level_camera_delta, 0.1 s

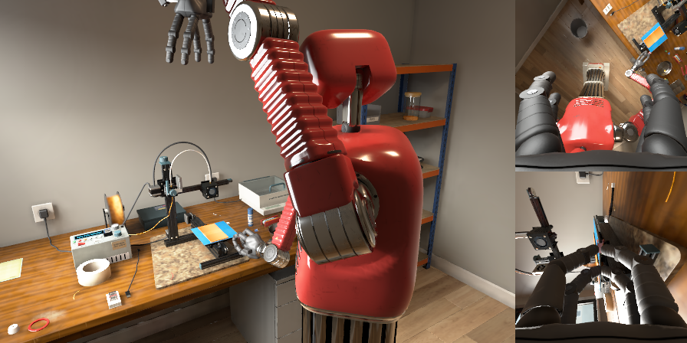R -96 701 1323, -62 12 78, 7 99 -9, 2, tips 18 -10 146, 18 8 144, -18 5 145, -18 -5 145. L -158 -10 908, -13 99 4, 28 0 96, 126, tips 18 74 147, 18 -74 147, -18 -74 147, -18 74 147. Camera 794, -1 30 95, 100 3 0

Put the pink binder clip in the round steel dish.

R519486501491505498498t500527484i500466478m500465475r500535475 L500500500
